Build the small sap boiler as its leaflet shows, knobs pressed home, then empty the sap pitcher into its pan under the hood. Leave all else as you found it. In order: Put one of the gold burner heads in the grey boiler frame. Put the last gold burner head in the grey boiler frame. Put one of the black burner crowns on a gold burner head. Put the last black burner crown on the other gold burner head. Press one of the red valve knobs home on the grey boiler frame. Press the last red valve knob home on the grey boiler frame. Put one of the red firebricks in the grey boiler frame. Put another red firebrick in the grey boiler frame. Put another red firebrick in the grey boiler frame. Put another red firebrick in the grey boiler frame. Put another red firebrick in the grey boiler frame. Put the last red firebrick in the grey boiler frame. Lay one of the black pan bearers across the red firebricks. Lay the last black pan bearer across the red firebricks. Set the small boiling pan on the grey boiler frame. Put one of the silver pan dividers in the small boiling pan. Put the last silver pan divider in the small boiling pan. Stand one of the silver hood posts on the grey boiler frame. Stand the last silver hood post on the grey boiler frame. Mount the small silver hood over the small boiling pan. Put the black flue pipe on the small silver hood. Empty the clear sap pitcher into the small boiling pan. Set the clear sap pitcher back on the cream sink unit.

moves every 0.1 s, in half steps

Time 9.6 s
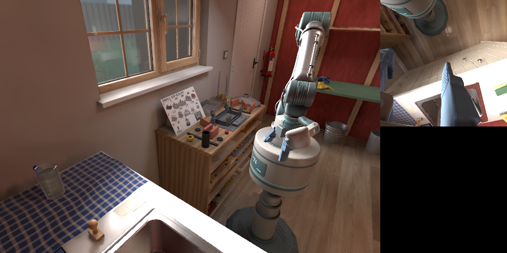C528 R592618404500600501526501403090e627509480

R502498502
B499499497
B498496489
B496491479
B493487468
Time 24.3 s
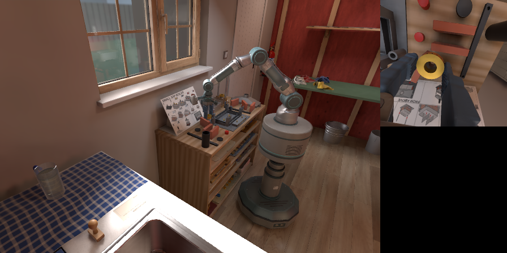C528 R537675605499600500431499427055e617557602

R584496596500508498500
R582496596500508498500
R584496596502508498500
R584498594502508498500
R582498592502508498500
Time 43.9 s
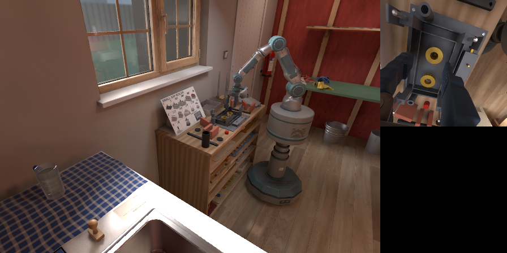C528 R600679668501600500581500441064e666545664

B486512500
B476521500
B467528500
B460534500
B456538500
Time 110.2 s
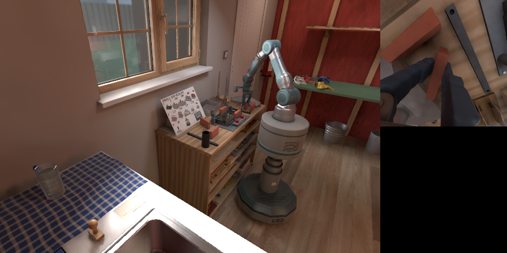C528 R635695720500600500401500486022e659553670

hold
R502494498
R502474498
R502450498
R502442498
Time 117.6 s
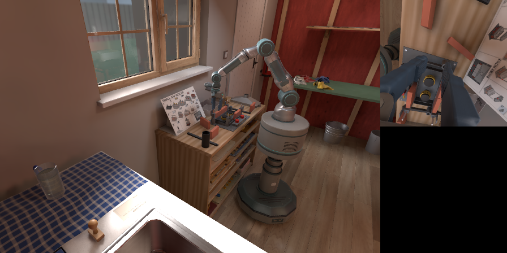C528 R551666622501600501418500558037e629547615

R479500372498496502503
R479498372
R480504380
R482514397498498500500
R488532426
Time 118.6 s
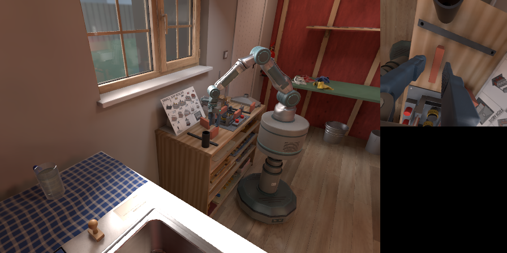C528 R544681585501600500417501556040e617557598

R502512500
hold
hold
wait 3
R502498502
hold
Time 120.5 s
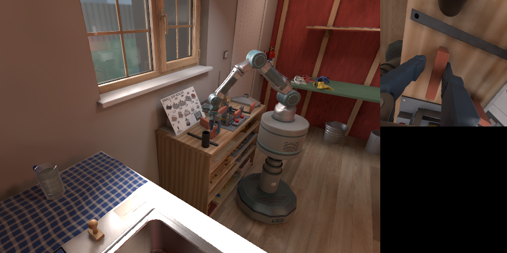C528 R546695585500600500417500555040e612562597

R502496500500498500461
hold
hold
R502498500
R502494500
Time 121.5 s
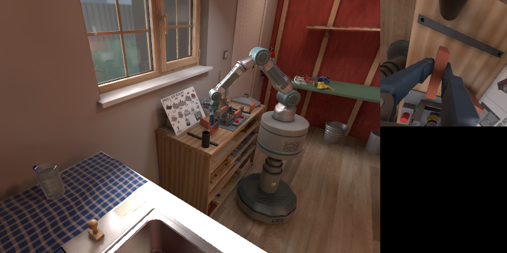C528 R546685585500600500416500554022e617557598

R502486498
hold
hold
R502474500
R504448503
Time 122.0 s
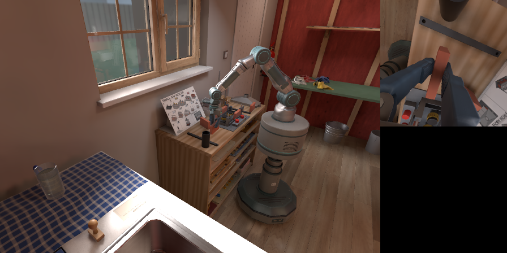C528 R546683585500600500416500554022e618556598

R511420512
R521406525
R538408548500502500500
R553424570
R565452586500502498500
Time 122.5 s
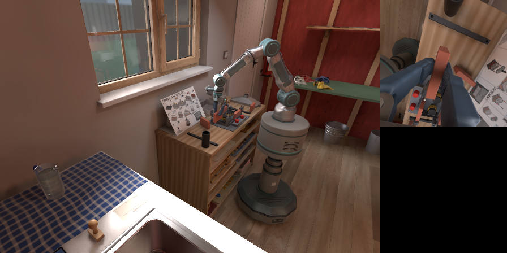C528 R554661595499600499417499555022e633544604

R572478595500504498500
R575492599
R577496601502502498500
R577496599502504498500
R576498597
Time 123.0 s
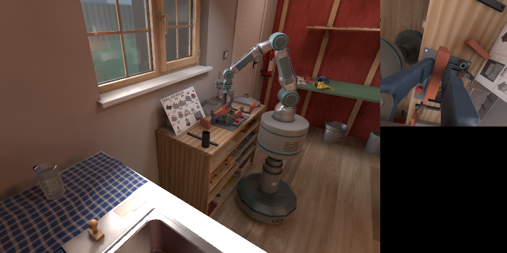C528 R573659621499600499418500558022e649536614

R570502592502502498500
R562508581
R543528554502502498500
R525548528
R509552509
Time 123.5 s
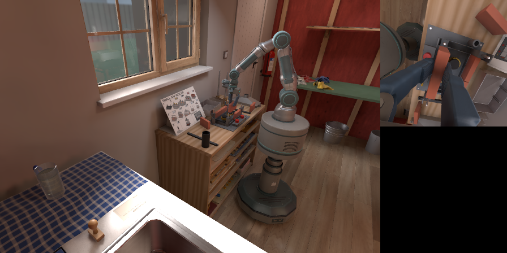C528 R587665638499600499419500559022e653535620

R504542501
R504526499
R504514499
hold
R502498498
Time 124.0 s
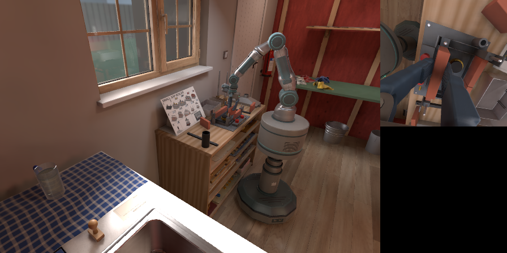C528 R587673639500600499419500559022e648537621

hold
hold
hold
hold
R501496496
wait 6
R506502501
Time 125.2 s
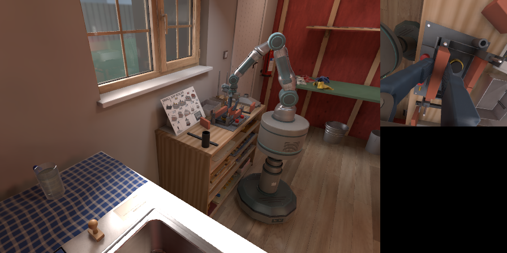C528 R587673638500600499419500559022e648537621

R508510503502500498500
R506522503
R502530500
R502538498
R504542499
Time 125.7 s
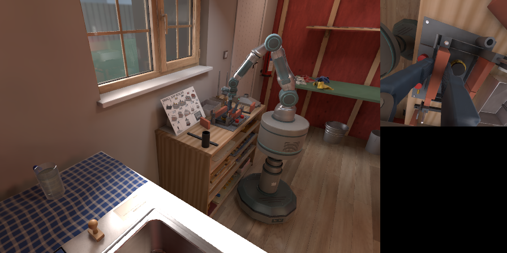C528 R587681639501600500419500559022e642540623

R504544499
R502544498
R500542498
R502534498
R502516498
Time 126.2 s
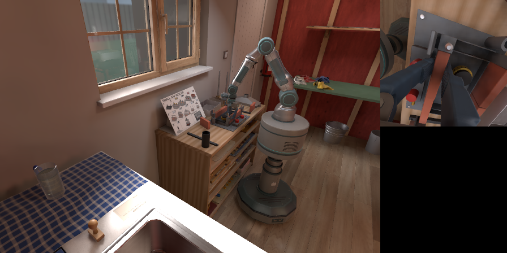C528 R588693639501600500419500559022e632545626

R502502498
R502498498500500500500
R502498498
R502500498500500500515
R502500498500500500512
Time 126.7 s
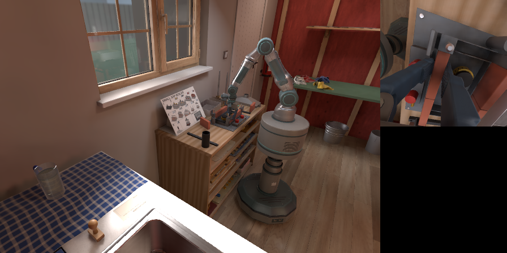C528 R588694639500600500419500559026e632546626

hold
hold
hold
R500494500
R498488502
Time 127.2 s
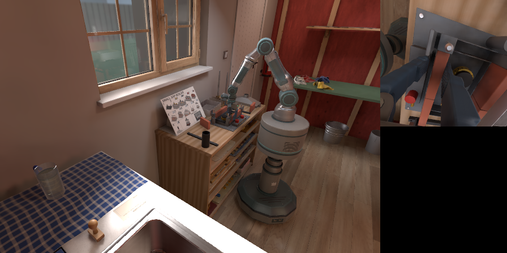C528 R587693639501600500419501559034e632546626

R498474500
R500456498
R502426498
R498406498
R483404490500492500500
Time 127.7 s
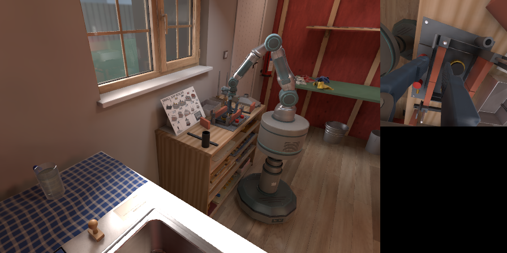C528 R586676639500600500419500558034e643539623

R464418483500482500504
R443444476500462498500
R429470470500446498503
R416488462500438500500
R409496459500434500500
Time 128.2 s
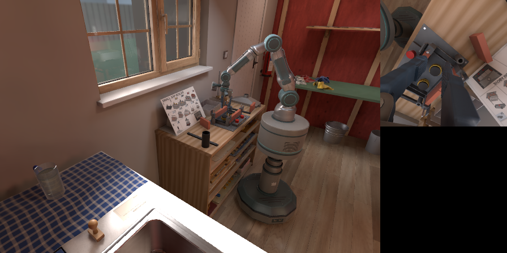C528 R568666632501600500402501518037e641540619

R407498459500434502500
R406498461500436502503
R406498461500436502500
R408500461500438502500
R420510465500442502500
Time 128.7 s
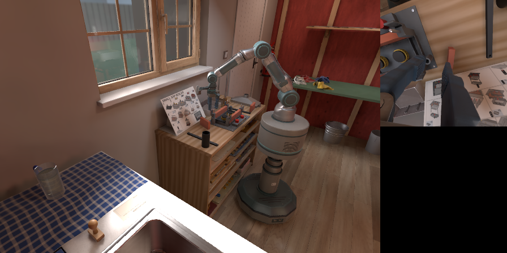C528 R542666622501600501409501459040e624550616

R435524471500452502500
R460542482500472502500
R483556492
R496556497
R500546498
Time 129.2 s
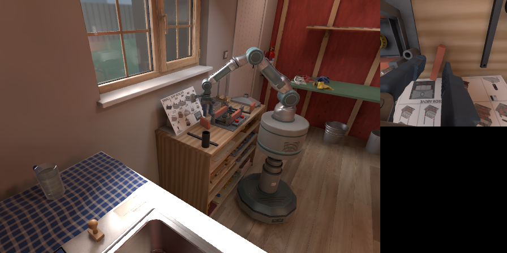C528 R534679619501600501417501444040e613560614

R502530500
R502518500
hold
R502500498
hold
hold
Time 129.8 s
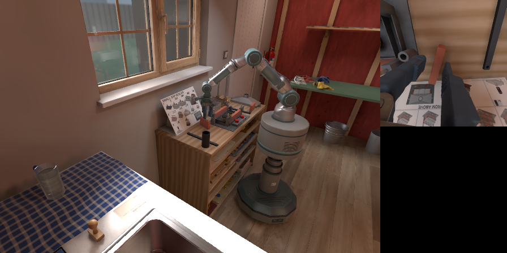C528 R534683619500600501417501444040e611562614

hold
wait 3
R504512501498500502500
R504530501
R504542501
R504542501
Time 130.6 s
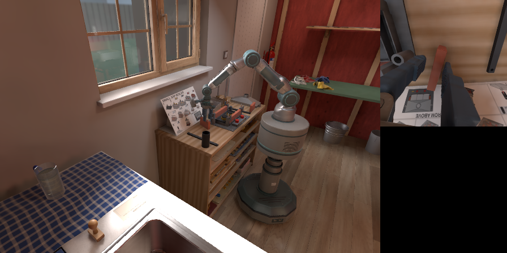C528 R535690619500600500417500444040e609564615

R506534501
R506524501
hold
R502502498
R502498498500500500461
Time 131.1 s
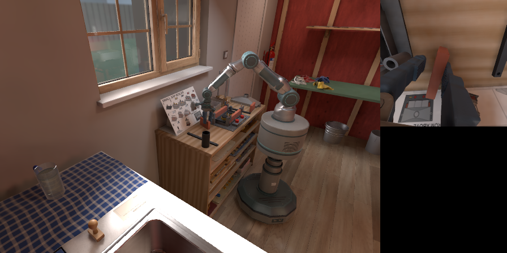C528 R535695619500600500417500444040e607567616

hold
hold
hold
hold
hold
R502494500
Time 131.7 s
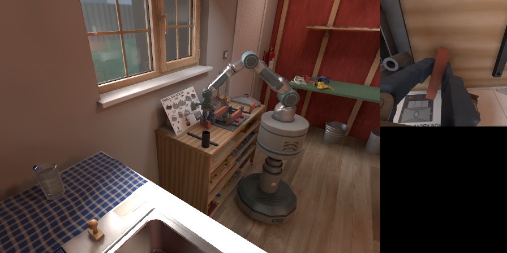C528 R535695619500600500417500444022e606567616

R502474500
R502450498
R502440498
R504446499
R502466498
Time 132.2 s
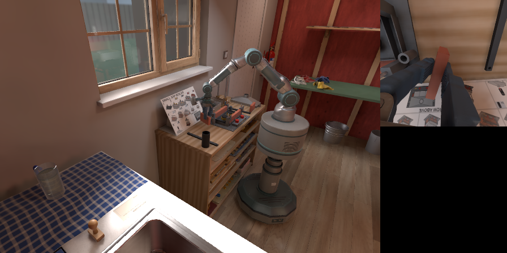C528 R535684620500600499417499444022e611562615

hold
hold
hold
R502472498
R504448501
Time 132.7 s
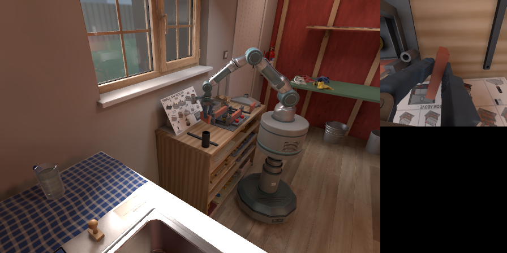C528 R535681620500600499417500444022e612561615

R510420501
R520406505500498500500
R546406514502488500500
R577422527502478500500
R598452534500472500500
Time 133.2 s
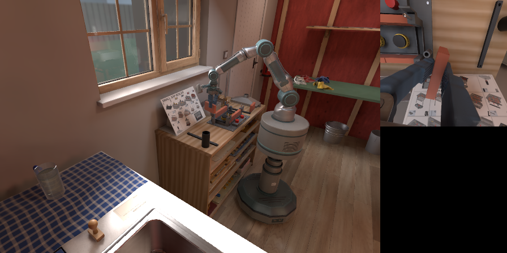C528 R547660624499600500424499435022e627547616

R608478539500468498500
R604498536501468496500
R591508531502472498500
R562530521502484498500
R533548511502494498500
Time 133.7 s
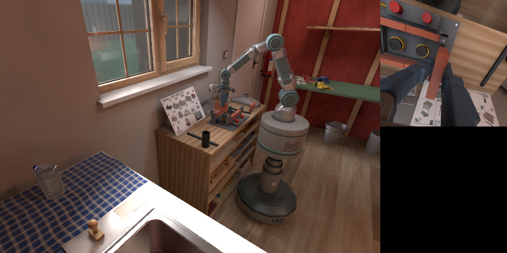C528 R570663632499600500440499420022e643539618

R512552504500498498500
R504540499
R504524499
R502512498
hold
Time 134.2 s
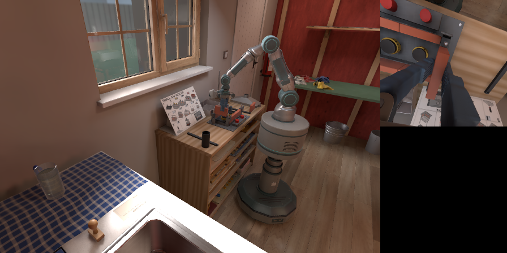C528 R570673632500600499441499419022e638542620

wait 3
R502496498
hold
hold
R502504498502500500500
R502514498
R502524498
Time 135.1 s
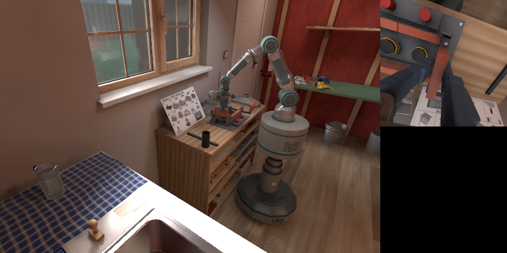C528 R570675632500600500441500419022e636542620

R502532498
R502540498
R500542498
R502544498
R502544498
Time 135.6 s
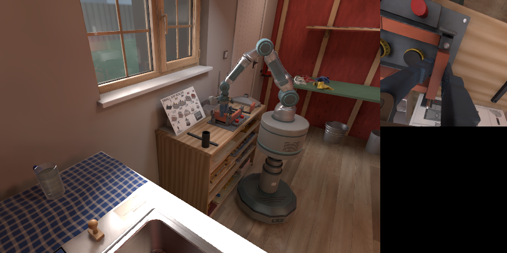C528 R570686632500600500441500419022e629547621

R502540498
R502532498
R502516498
hold
R502500498
hold
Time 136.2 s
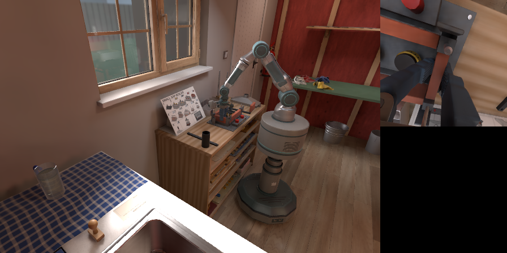C528 R570694632500600500441500419022e624551622

R502502498502500500514
R502502498500500500512
hold
hold
hold
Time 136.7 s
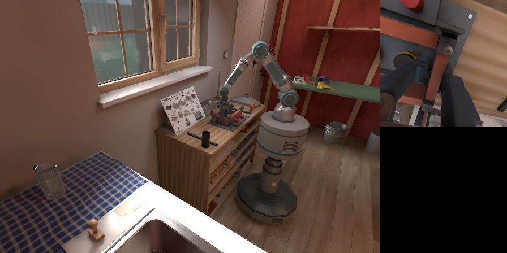C528 R570694632500600500441500419034e623551622

R501492496
R499486494
R499468496
R500446498
R506416501
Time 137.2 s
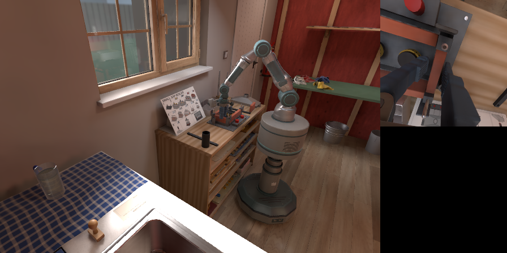C528 R569688631500600500441500419034e627548621

R513394508502504500500
R536400531500518500500
R563422559500532500504
R584456582500544498500
R594484592500550498500
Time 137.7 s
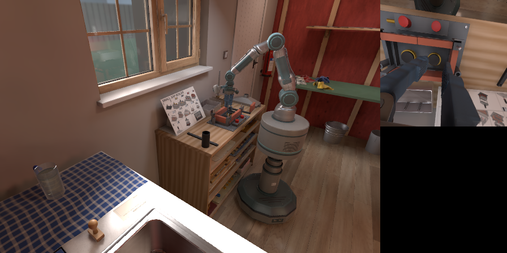C528 R581666643499600500425500434038e648537622

R598500594500552498500
R600500594500552498500
R600500594502552498500
R600500594502552498500
R600500594502550498500
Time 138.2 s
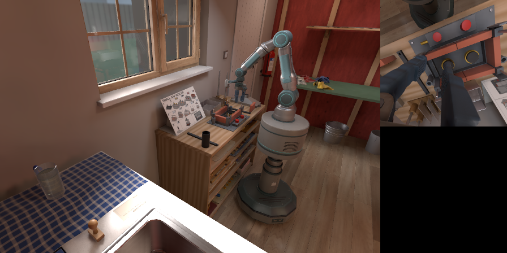C528 R607666668499600499403499476038e661534629

R600500596502550498504
R600500596502552498500
R600500594503552496500
R602500595503550496500
R600500594503550496500
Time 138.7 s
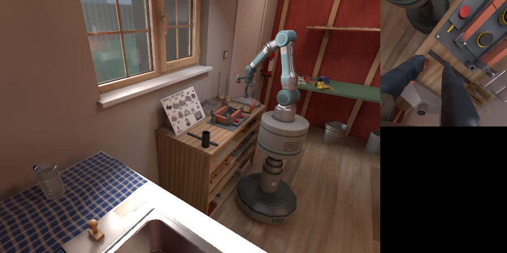C528 R633666694499600499403499523042e669534637

R591506585502550498500
R579516573502544498500
R554538548503528496503
R527558524503510496503
R511564508502502498503
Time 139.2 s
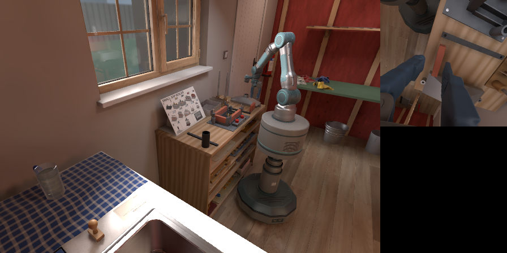C528 R650674710499600500414500551044e671538650

R504556501502500498497
R502536498
R500520498
hold
hold
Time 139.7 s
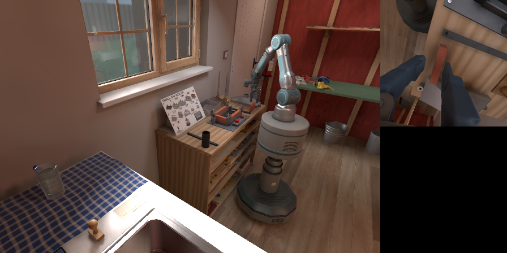C528 R650683710500600500414500551041e669542657

hold
hold
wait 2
R500516498
R498532498
R498542498
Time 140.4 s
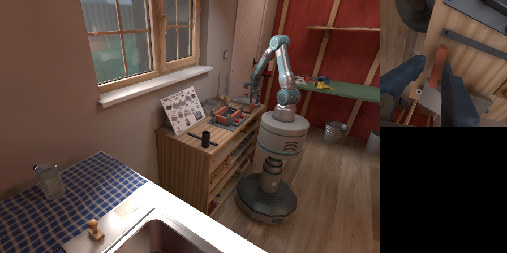C528 R650688710500600500414500551041e668544660

R500540498
R503534496
R505524497
R505512497
hold
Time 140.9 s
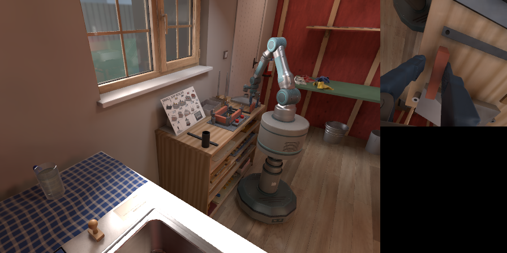C528 R650695710500600500414500551041e666548665

hold
R500498498500500500460
hold
hold
hold
R502494498
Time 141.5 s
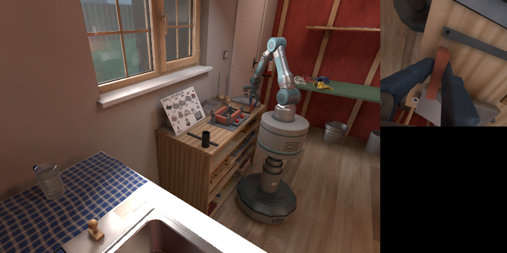C528 R650695710500600500414500551022e666548666

R502474498
R502450498
R500442498
R502448498
R502468498
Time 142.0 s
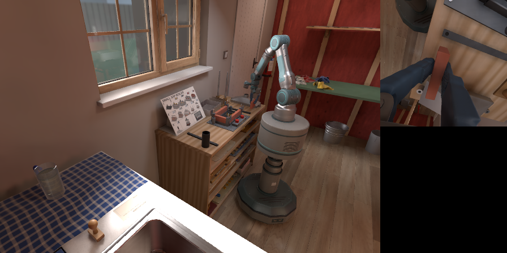C528 R650685710500600500414500551022e669543658

hold
R500496498
hold
hold
hold
R500472498
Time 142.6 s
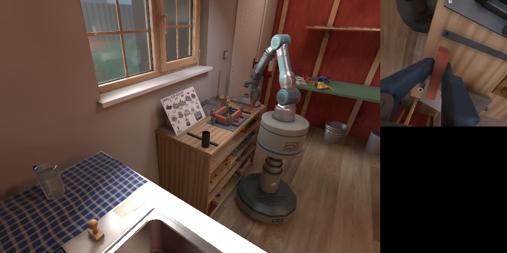C528 R650684710500600500414500551022e669542657

R498444498
R489418490
R478406483500498500500
R469418478500480500500
R461442473498462500500
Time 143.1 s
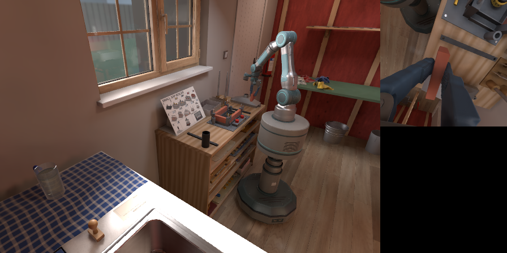C528 R646665707500600501411500546022e672535642

R456462470498446500500
R452472469500438500500
R446480464500434500500
R441488460500434500500
R437494459500434502500
